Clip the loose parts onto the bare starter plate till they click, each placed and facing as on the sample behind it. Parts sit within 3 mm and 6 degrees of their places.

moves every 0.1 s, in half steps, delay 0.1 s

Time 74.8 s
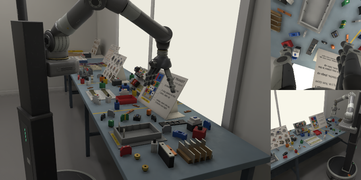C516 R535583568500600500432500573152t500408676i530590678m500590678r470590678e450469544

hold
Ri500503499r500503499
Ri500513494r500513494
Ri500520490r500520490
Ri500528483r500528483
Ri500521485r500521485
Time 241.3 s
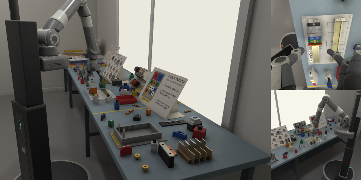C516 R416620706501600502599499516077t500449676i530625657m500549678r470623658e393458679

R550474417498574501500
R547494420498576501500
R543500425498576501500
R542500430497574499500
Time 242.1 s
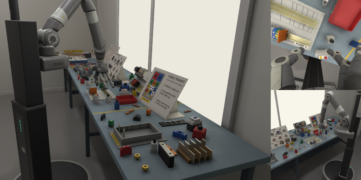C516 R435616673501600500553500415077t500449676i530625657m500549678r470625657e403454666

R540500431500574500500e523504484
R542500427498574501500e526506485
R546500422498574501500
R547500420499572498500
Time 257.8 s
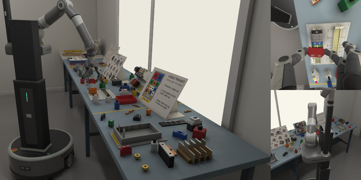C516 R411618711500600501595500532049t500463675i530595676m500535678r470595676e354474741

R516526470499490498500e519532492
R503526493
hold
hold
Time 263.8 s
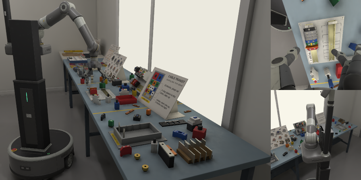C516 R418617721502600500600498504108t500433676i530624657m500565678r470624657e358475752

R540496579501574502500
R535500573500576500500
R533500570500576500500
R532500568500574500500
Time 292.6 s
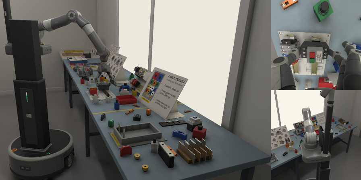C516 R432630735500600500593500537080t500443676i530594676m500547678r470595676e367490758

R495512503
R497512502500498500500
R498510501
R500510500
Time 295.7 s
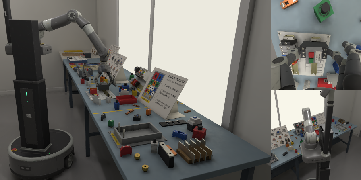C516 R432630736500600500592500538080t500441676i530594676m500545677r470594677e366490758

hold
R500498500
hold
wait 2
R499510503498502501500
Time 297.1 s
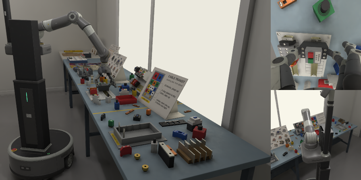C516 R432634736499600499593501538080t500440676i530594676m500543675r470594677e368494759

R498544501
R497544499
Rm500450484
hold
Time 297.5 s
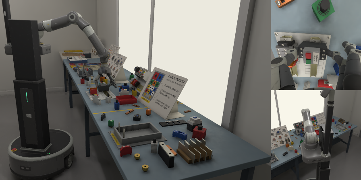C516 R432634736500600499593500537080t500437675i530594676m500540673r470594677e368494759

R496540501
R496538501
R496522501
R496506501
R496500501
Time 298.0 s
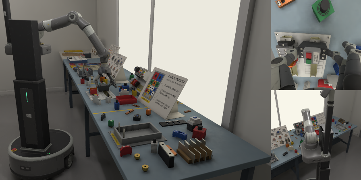C516 R432634736500600499593501538080t500438675i530594676m500542675r470594677e368493759

R496496501m500447482
Rm500445479
R498500501t500543492m500443478
hold
hold
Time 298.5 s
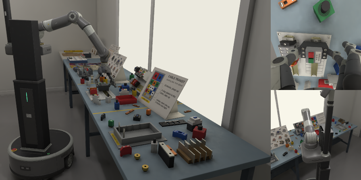C516 R432633736498600499593502538080t500441676i530594676m500545677r470594677e368493759

R500498500
R500496500
hold
R500496500
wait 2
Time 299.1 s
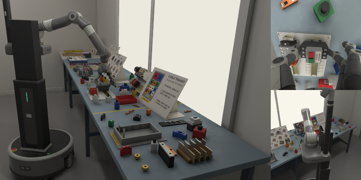C516 R432633736498600499593502538080t500441676i530594676m500545677r470594677e368492760

hold
R501494502
R503478498
R502462496m500442477
R499470496
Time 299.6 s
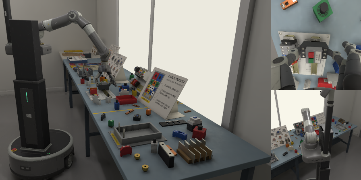C516 R432628736499600499593502538080t500441676i530594676m500545677r470594677e367490760

R499488498
hold
hold
hold
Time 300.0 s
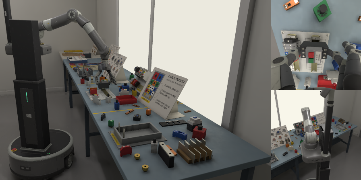C516 R432627736498600499593502538080t500441676i530594676m500545677r470594677e366489760

R500520500
R501538502501502502500
R499534503
R501516502
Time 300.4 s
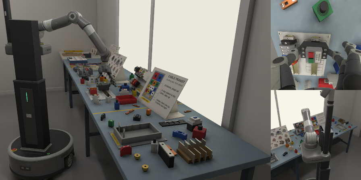C516 R433633736497600499593503537080t500441676i530594676m500545677r470594677e368494759

R498510501
R497514499
R497520499m500444478
R497528499m500443477
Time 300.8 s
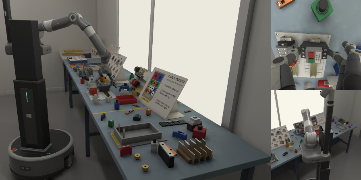C516 R433635736498600499593502537080t500441676i530594676m500545676r470594677e369495759

R497536499t500544491m500444479
R496540498
R496540498
R496540498
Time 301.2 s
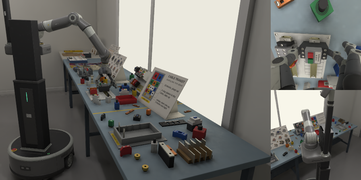C516 R433635737498600499593502537080t500440676i530594676m500544676r470594677e369496759

hold
hold
R494522499
R494506499
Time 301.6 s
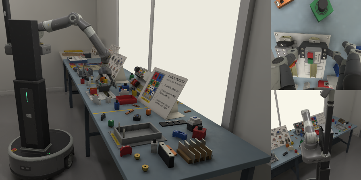C516 R433635737498600499593502537080t500440676i530594676m500544676r470594677e369496760

R494498499
R496492498
R496492498
hold
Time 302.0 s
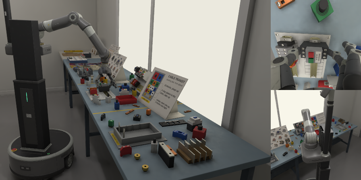C516 R432634737499600500593501537080t500442676i530594676m500545677r470594677e368494759

hold
R499498498t500533495m500455487
R499500498t500511500m500484498
Rt500499500m500500501
Rt500498500m500502500
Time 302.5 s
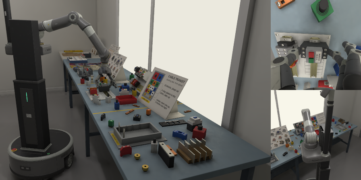C516 R433634736499600500593501537082t500441676i530594676m500546677r470594677e368494759

Rt500497500m500502500
Rt500496500m500503500
R498502501498500501500t500492500i500514493m500513500r500515492
R498498501i500520489m500514500r500517491
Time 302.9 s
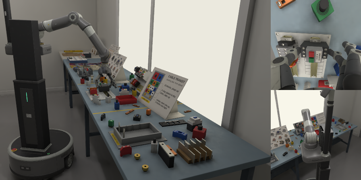C516 R432634736498600499593502537090t500437676i530594676m500550677r470595676e368494759

R498486501t500496499m500509500r500517490
R500470500t500501499i500514490r500516489
R500456500t500503500i500511492r500514490
R498448501t500504500i500509493m500499500r500510492
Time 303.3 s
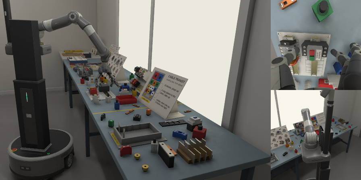C516 R432630736498600499593502537105t500433676i530616664m500562678r470617663e367490760

R500454500i500506495
R498470501r500502498
R500486500i500502498r500504497
hold
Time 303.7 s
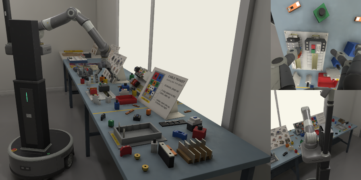C516 R432621736498600499593502537102t500436676i530624657m500561678r470622660e365485761

Rr500502498
hold
hold
R498480501t500508500m500491500
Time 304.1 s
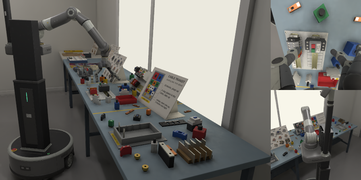C516 R432621736498600499593503537101t500436676i530624657m500561678r470625657e365485761

R498462504500504500500t500512500m500488500
R493458507500526500500m500494500
R488466511500550500500m500495501
R484474516500564500500i500498502m500486499r500497502
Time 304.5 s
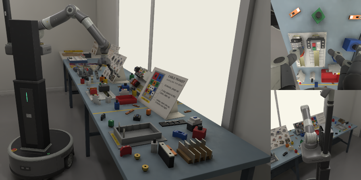C516 R431613738498600499598502517082t500447676i530624657m500552678r470625657e362479764

R481482518500570500500t500496500i500501500m500497500r500499500
R479490519500572500500t500503500m500497500r500501499
R479494519500572500500t500502500m500505501
R481498518500572500500
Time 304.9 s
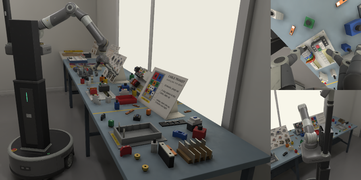C516 R426610742498600500590502456076t500448676i530625656m500547678r470625656e360476772

R481500518500572500500m500503500
R480500516500572500500
R481500515500572500500
R482500517500572500500
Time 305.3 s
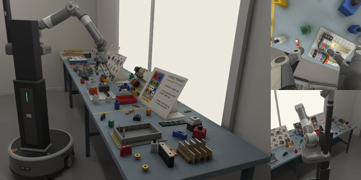C516 R422610745499600501558501418077t500448676i530625656m500549678r470625656e359475781

R482500517500572500500
R481500518500572500500
R481500518500572500500
R481500518498572501500
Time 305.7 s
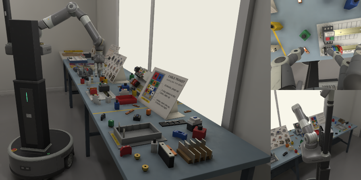C516 R418610749500600501505502400077t500448676i530625656m500549678r470625656e357475790

R481500518498572501500
R479500519500572500500
R477500520500570500500
R477500520498564501500
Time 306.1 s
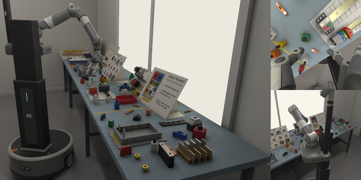C516 R414610754500600501451501413077t500449676i530625656m500549678r470625656e354477800

R479500519498556501500
R482500517498542501500
R486500512500526500500
R492500506500512500500
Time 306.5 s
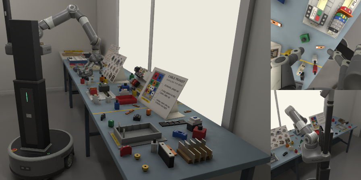C516 R410610757500600500425500434077t500449676i530625656m500549678r470625656e352478808

R498500501
hold
hold
hold
B497500503
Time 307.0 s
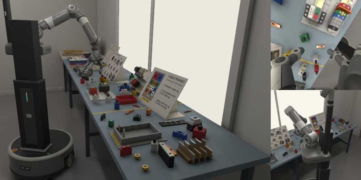C516 R409610758500600500424500435077t500449676i530625656m500549678r470625656e352479808

B491500509
B484500515
B477500520
B471499526
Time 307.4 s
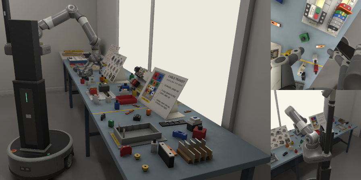C516 R409610757500600500426500433077t500449676i530625656m500549678r470625656e349479805

R500500500 B465499532
B460499536
B455498541
R500500500 B450498547
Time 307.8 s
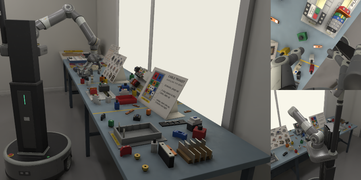C516 R406610754500600500433500426077t500449676i530625656m500549678r470625656e341479795

B445498549
B441497552
B438497557
B435496558
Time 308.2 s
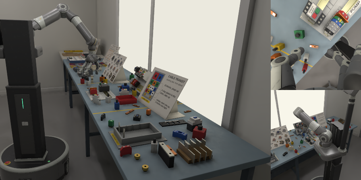C516 R403610751500600500446500416077t500449676i530625656m500549678r470625656e332479780

R500500500 B433496560
B431496561
B430496562
R500500500 B429495564
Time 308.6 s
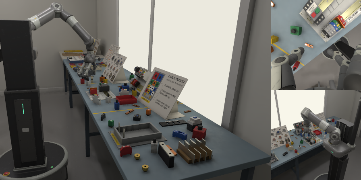C516 R400610745500600500463500407077t500449676i530625656m500549678r470625656e325479759

B429495564
B430496561
B432496559
B433496560
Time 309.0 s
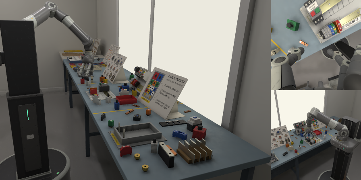C516 R399610738500600500482500402077t500449676i530625656m500549678r470625656e322479738

B436496558
B439496554
B443496551
B446497547
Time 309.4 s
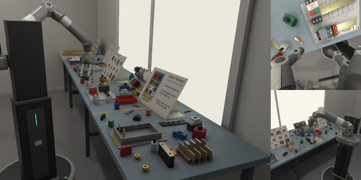C516 R398610732500600500500500400077t500449676i530625656m500549678r470625656e322479719

B451497541
B456498538
B462498533
B468498528
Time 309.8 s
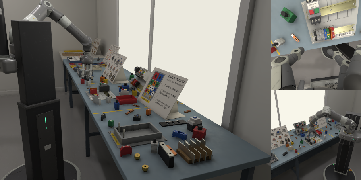C516 R399610728500600500514500401077t500449676i530625656m500549678r470625656e325479705

R500500500 B473499522
B479499515
B486499510
B493499506
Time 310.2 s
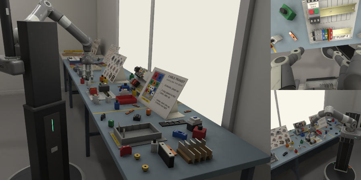C516 R400610725500600500521500402077t500449676i530625656m500549678r470625656e328479698

R498500501 B498499501
B498499496
B494499488
B489499479
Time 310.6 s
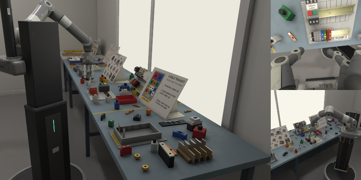C516 R402610724500600500520500402077t500449676i530625656m500549678r470625656e330479697

B486499469
R503500498 B483500460
B480500452
B477501445
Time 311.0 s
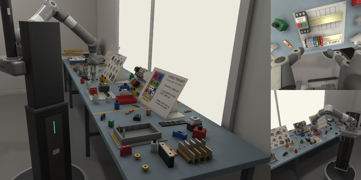C516 R417610714500600500511500401077t500449676i530625656m500549678r470625656e346479693

B474501437
B471502430
R502500499 B468502425
B466503421
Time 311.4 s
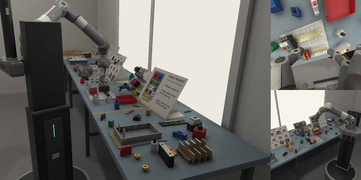C516 R444610691500600500494500400077t500449676i530625656m500549678r470625656e371479683

B465503417
R501498497500502500500 B464503416
B462504415
B461504413
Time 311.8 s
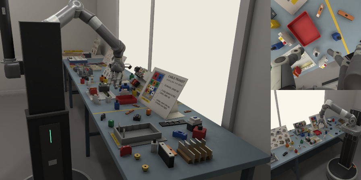C516 R477610648500600500467500406077t500449676i530625656m500549678r470625656e402479662

B461504414
B461504415
B461504416
B462504419
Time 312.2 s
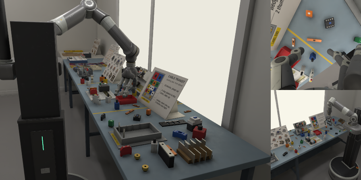C516 R495610606500600500446500416077t500449676i530625656m500549678r470625656e427479633

B463504421
B464504425
B466504430
R498500501 B468504435
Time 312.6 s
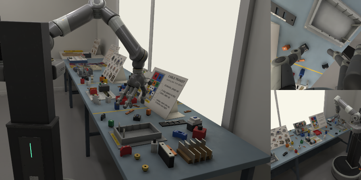C516 R503610557500600500427500431077t500449676i530625656m500549678r470625656e444479600

B470503441
B472503447
B475503451
B479502457
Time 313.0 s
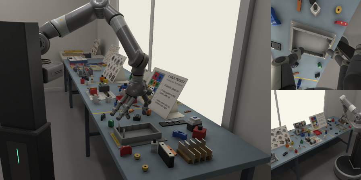C516 R500610518500600500415500447077t500449676i530625656m500549678r470625656e450479573

R499500503 B482502465
B485502470
B489502476
R501498502 B492502483
